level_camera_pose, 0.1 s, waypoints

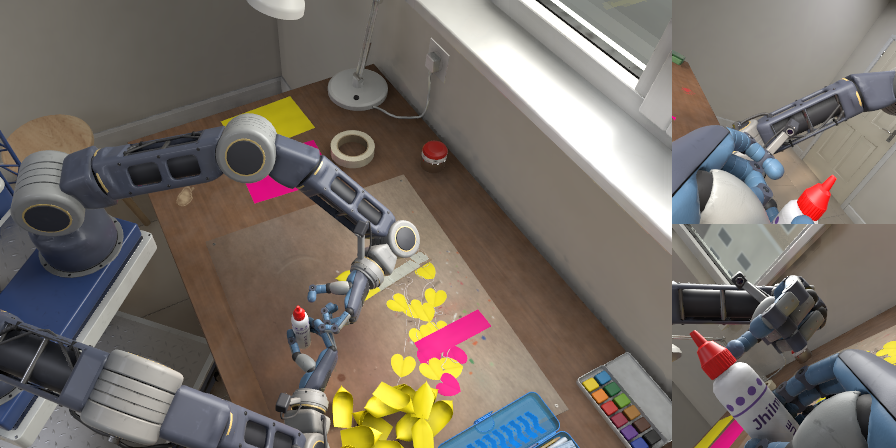R -59 933 479, -51 -3 86, 86 -8 50, 24, tips 13 19 104, 17 56 106, 3 56 105, -11 56 102. L -44 875 482, -96 9 -25, -25 0 97, 22, tips 13 -15 90, 14 -63 91, 5 -37 62, -9 -34 55. Camera 1794, 0 79 61, 100 0 0
R485733370449497586586492550024t500500500i500500500m500500500r500500500 L489719370404509475475500597022t500500500i500500500m500500500r500500500

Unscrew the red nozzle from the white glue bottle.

R485733370449497586586492550010t501521494i499488497m500496499r500499499 L484719369404509475475500597023t499500501i500499500r501501500
